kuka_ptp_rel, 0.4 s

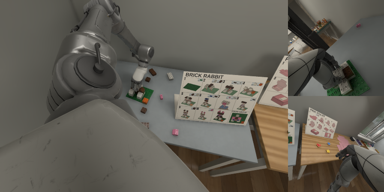R joints 23 47 -3 126 41 -100 34, 588 -381 355, 0 0 -100, 100 -2 0, 104, tips 9 -10 133, 25 112 135, 7 113 135, -11 113 131. L joints 57 76 -116 69 -46 69 10, 378 545 74, 0 0 -100, 87 50 0, 25, tips 15 -29 134, 25 -70 136, 7 -70 135, -11 -47 60. Torso joints 828. Base. Head 55 55. Camera 96 60 765, 33 47 -82, 82 -57 0

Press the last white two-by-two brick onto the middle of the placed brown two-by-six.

L: PTP_REL {A1 -0.30, A2 -0.36, A3 0.07, A4 -0.02, A5 0.03, A6 -0.37, A7 0.15}
L: GRIP(10.3)
